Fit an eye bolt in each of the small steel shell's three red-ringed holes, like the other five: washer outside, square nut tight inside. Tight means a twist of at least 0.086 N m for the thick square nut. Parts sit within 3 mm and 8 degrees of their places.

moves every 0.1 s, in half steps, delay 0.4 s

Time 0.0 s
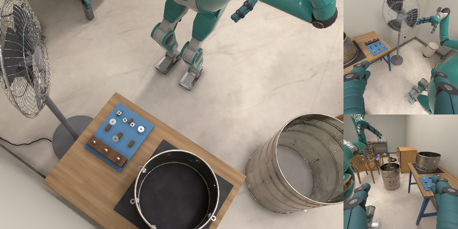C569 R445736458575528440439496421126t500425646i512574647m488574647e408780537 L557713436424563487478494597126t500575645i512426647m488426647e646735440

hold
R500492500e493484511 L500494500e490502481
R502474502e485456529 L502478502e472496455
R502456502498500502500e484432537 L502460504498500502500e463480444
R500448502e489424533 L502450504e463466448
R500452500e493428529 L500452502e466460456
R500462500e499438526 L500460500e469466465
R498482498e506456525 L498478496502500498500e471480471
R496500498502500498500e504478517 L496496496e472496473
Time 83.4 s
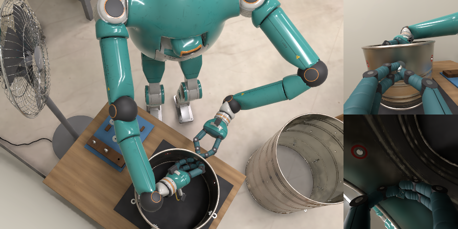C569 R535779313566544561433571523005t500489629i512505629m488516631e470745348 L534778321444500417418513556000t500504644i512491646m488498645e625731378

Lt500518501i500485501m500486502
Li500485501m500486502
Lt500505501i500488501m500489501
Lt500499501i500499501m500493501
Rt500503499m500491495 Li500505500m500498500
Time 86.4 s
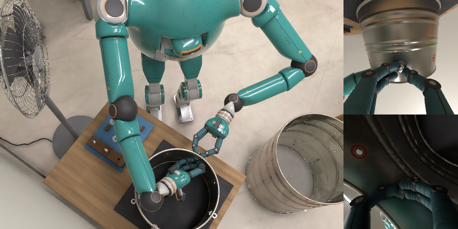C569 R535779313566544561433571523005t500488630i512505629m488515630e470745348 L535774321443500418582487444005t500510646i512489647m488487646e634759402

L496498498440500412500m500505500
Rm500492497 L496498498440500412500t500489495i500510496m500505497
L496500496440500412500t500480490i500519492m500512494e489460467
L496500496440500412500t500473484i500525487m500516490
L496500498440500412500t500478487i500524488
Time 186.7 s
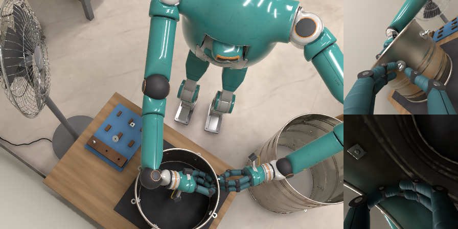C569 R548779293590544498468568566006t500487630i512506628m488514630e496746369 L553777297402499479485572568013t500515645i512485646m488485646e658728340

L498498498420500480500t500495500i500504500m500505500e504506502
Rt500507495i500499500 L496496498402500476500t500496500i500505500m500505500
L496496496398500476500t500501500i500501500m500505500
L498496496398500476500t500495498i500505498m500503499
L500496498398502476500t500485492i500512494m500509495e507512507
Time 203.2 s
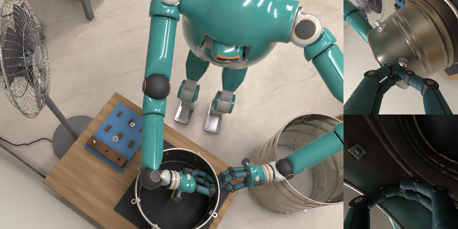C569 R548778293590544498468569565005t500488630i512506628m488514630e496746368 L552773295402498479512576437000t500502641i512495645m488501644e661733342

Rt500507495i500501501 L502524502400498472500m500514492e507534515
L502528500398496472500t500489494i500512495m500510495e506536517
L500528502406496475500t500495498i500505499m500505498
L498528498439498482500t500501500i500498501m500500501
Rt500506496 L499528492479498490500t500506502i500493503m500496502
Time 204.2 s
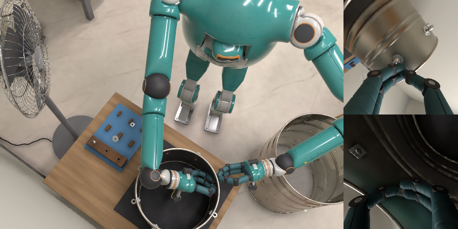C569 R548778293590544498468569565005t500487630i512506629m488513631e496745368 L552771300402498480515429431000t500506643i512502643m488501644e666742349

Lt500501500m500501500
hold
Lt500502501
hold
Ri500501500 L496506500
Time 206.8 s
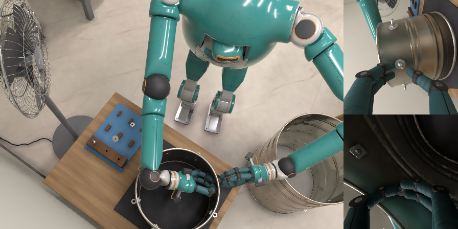C569 R548778293590543499468569565006t500487630i512507629m488513631e496745368 L555777297402500478502599489023t500521645i512480647m488480646e662731343

L492504501592498521500
L494502503571500517500
Rm500496498 L498502502537500510500
L500500500514500503500
hold
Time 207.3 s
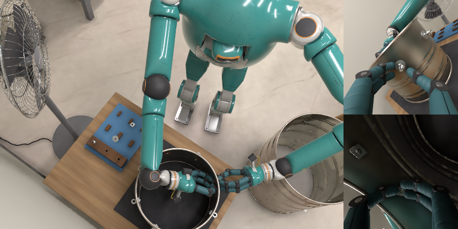C569 R548778293590543499468569565006t500487630i512507629m488513631e496745368 L553777297402500478484568571023t500521645i512480647m488480646e657728339

L500500500
Ri500499500m500495499
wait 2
Rm500495498 Lt500496500i500505500m500505500
hold
Lt500496500i500505500
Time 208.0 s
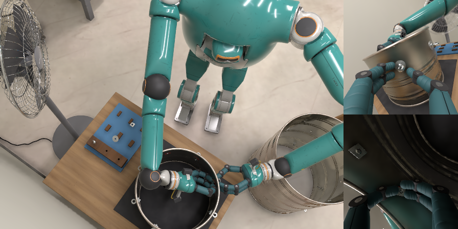C569 R548778293590543499468569565006t500487630i512507629m488513631e496745368 L552778297402500478481546586023t500521645i512480647m488480646e656727339

Lt500496500i500505500m500505500
Ri500501500 Lt500496500i500505500m500505500
Lt500496500i500505500m500505500
Lt500496500i500505500m500505500
Lt500496500i500505500m500505500
Lt500496500i500502500m500505500
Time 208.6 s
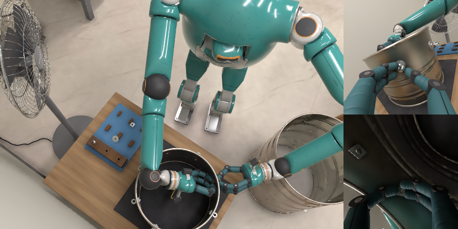C569 R548778293590543499468569565006t500487630i512506629m488513631e496745368 L552778297402500478481547586010t500515645i512487647m488487647e656727339

Lt500498500i500500499m500505500
Lt500491496i500509496m500507497
Ri500499500 Lt500482490i500516492m500513493
Lt500482490i500516493m500511493
Lt500489495i500512496m500504498
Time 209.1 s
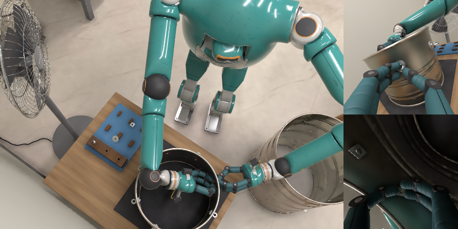C569 R548778293590543499468569565006t500487630i512507629m488513631e496745368 L552778297402500478481547586001t500511646i512491647m488494647e656727339

Lt500491496i500511496m500502499
hold
Rt500504498m500496499
Rt500501499m500499500
Rt500499500i500501500m500501500
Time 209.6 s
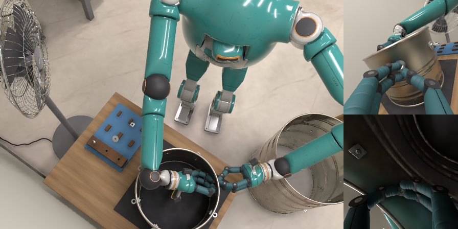C569 R548778293590543499468569565005t500488629i512507629m488513631e496745368 L552778297402500478481546586000t500508644i512492646m488500643e656727339

Rt500498500i500503500m500503500
Rt500496500i500504500m500505500
Ri500504500
Rm500505501
Rm500506501
Rm500507502
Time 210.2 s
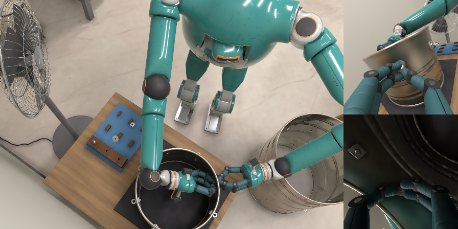C569 R548778293590543499468569565007t500487630i512507629m488513631e496745368 L552778297402500478481546586000t500508644i512493646m488500644e656727339

hold
Rt500498500m500508502 L500500500498500500500
Rt500498501m500508502 L498500500488500497500
Rm500509502 L496500500478500494500
R500502498498500504500t500498501m500510503 L494502499473500493500
R502502498 L494502499475502493500t500488494i500512495m500504498
R504504496496500504500m500510503 L494504499t500485492i500514494m500506497
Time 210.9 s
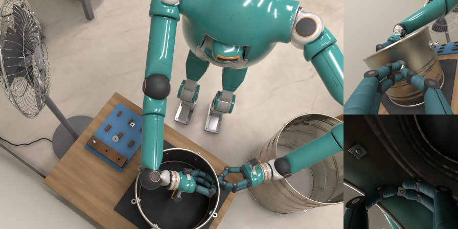C569 R548778293590543498469569565012t500484629i512511629m488515630e497745368 L552778297402499478481550585000t500508644i512493646m488500644e656728339

R506504497496500504500t500497502m500511503 L494502499496500498500t500483491i500516493m500508496
Lt500481489i500518492m500510495
Rt500496502m500511504 Lt500479488i500520491m500511494
Rm500511504 Lt500477486i500521489m500512493
Rt500495503m500512504
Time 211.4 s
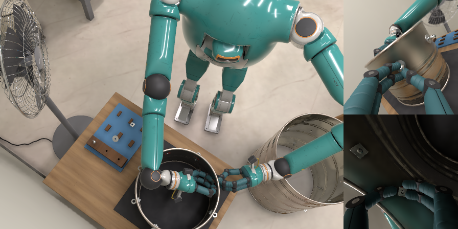C569 R548778293590543498469570564012t500484628i512511629m488516630e497745368 L552778297402499478483563575000t500508644i512493646m488500643e657729339

R504506498497498506500
Rt500494503m500513505
hold
R504506498496500504500t500503502i500497501m500506502
R502506498492500499500t500505501m500502501
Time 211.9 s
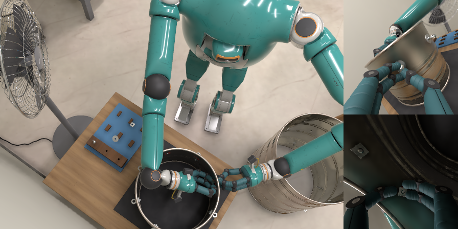C569 R548778293590543498469570564012t500485628i512511629m488516630e496746368 L552778297402499478483564575000t500507644i512493646m488502643e657729339

R500506500490500497500i500497501m500501501
R500506500492500499500t500505500i500496501
Rt500499500i500496500
Rt500500499i500500499m500501501
Rt500502498i500500499m500499500
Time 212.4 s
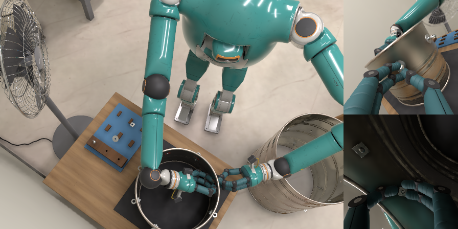C569 R548778293591540496470573562007t500488629i512509630m488515629e496748369 L552778297402499478482564575000t500507644i512493646m488502643e657729339

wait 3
L496500498457502488500e498498498
L496498496412502477500
L494496495396500474500
L494496497394500474500e507510507
L494496499392502473500
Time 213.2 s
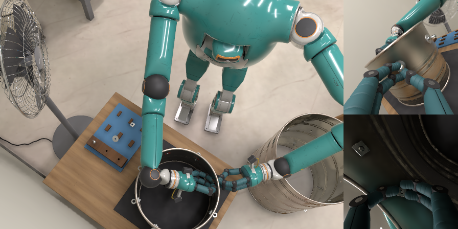C569 R548778293591540496470574561005t500488629i512507630m488515629e496749370 L552778297402499478483566573000t500507644i512493646m488502643e657729339

L494496499392502473500
L494496501394500474500
L494498503394500474500e509516509
L494498503392500473500t500479488i500524489
L493500505392500471500
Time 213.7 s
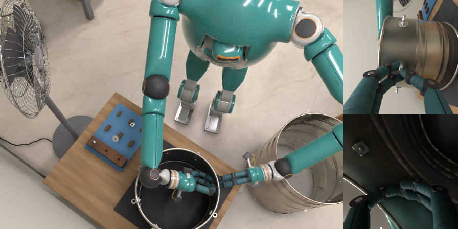C569 R548778293591540496470574560005t500488629i512507630m488515629e496749370 L552776296402499478500600496000t500506644i512491646m488502643e659731341

L493500505392500471500t500479487i500524489
L491502505394502474500
L491504505394502474500i500524488e505526513
L491506505392500473500e505528513
L491508505392500473500e505534515
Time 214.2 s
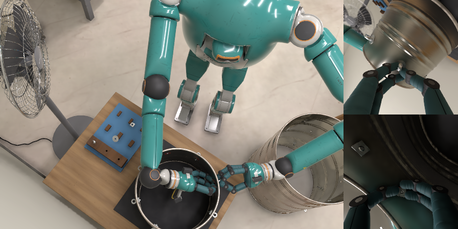C569 R548778293592540496470574560005t500488629i512507630m488515629e496748370 L552775297402499478518550415000t500506643i512491647m488502643e662735344

L492510503400500476500t500484491i500519491m500508495e504536517
L494508501437498484500t500494498i500506498m500503499e501524510
L494508497475498493500t500501500i500499500m500499500
L494506495t500501499i500497500m500498500
Lt500502499i500496500m500497500
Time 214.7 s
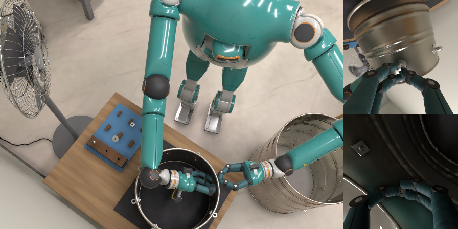C569 R548778293592540497470574560006t500488629i512507630m488514629e496748369 L552774299402500479518445418000t500506643i512491647m488502643e665743349

Lt500503499i500495500m500495500
Lt500511501i500489501m500484502
Lt500514501i500489501m500484503
Lt500515502i500488502m500486503
Lt500505501i500495501m500492502
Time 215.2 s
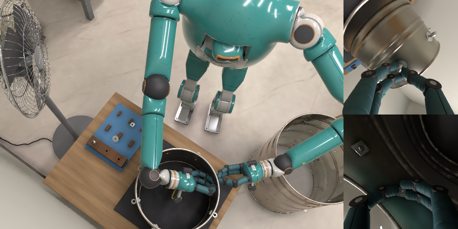C569 R548778293592540497470574560006t500488629i512507630m488514629e496748369 L552775299402500479516430430000t500509644i512489646m488500643e666744349

Lt500501502
Lt500498500i500502500m500501500
L496500502508500501500t500491498i500508498m500507498
L496500500545500510500t500486495i500513496m500511496
L498500498584500520500t500489496i500510497m500507497
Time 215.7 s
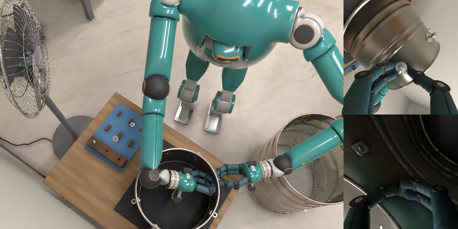C569 R548778293592540497470574560006t500488629i512507630m488514629e496748369 L551775299402500478516430430025t500523645i512479646m488483646e665745349

L502500496604500524500t500505502i500496501m500493502
L504500496608500525500t500509503i500493502
L505500494608498525500t500509504e490468483
L503502494608498525500t500503501i500497501
L503502494606498524500
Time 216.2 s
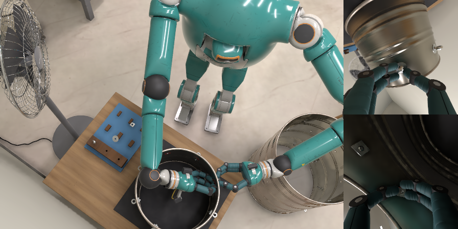C569 R548778293592540497470574560006t500488629i512507630m488514629e496748369 L551775298402500479521477405009t500514643i512486645m488489644e664741347

L502504496606498526500
L500504498608500527500e485478485
L500504498608500527500
L500502498608500525500
L500504500608500525500
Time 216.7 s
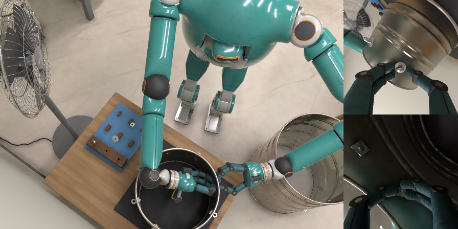C569 R548778293592540497470574560006t500488629i512507630m488514629e496748369 L552775297402500478515572432023t500521645i512480646m488481646e662734343

L500506500608498525500e485484488
L500506502608498525500t500496500i500504500m500504500
L498504504608498527500t500495500i500505500m500505500
L498504504600500524500m500505500
L500502502563500516500t500495500i500505500m500505500
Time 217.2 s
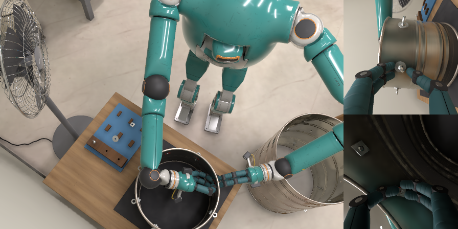C569 R548778293592540497470574560006t500488629i512507630m488514629e496748369 L552777296402500479497599516023t500521645i512480646m488481647e659730341

L500500500523500506500t500495500i500505500m500505500e494494495
L500502502504500500500m500505500
L500500502496500498500t500495500i500500499m500505500
L498500502480500494500t500501500i500500499m500505500
L498500500459500490500t500501500m500505500
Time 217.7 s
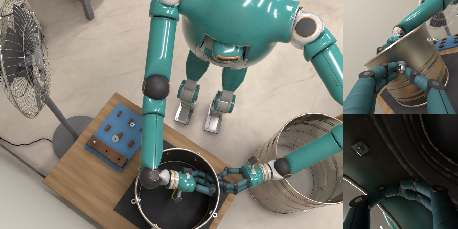C569 R548778293592540497470574560006t500488629i512507630m488514629e496748369 L552778297402499478482556581010t500514645i512485647m488487647e656727339

L498498498425502483500t500497499i500504499m500502499
L496498498398502476500t500488495i500510497m500506496e504512504
L496496498386502473500t500479490i500517494m500512493
L496494500382502472500t500473485i500524490m500516491
L494492503382502472500t500476486i500525489
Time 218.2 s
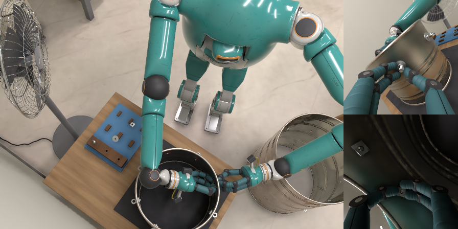C569 R548778293592540497470574560006t500488629i512507630m488514629e496748369 L552778296402500478485574566006t500513646i512484647m488494647e657728339

L493494509382502470500t500481488i500526488e511514509
L495504510385500469500t500485490i500521490e511514509
L498508504385500469500t500488492i500519491
L500510502383500468500i500518492m500512494
L500512502383498468500
